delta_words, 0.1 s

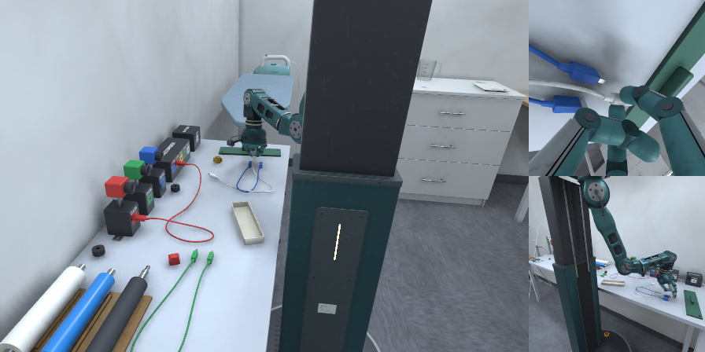R -19 561 1308, 3 87 50, 6 -50 86, 20, tips 0 30 106, 11 6 155, -11 6 155. Base. Camera 596, 2 45 89, 100 -4 0

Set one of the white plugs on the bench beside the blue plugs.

R right 5 down 16 away 5 cw 2 close 15t500500500i484491491m516491491
